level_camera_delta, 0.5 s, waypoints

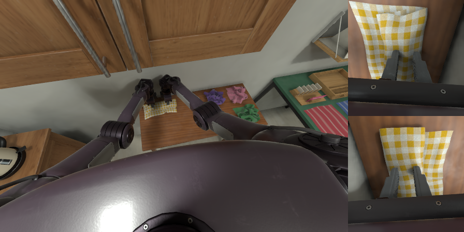R -47 728 487, 0 100 0, 20 0 -98, 24. L -159 728 463, 0 100 0, -20 1 98, 22. Base. Head -12 63. Camera 1528, 0 89 45, 100 0 0

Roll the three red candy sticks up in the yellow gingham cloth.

R500510498500500500497 L500508496501500500500 B500499500 E500500
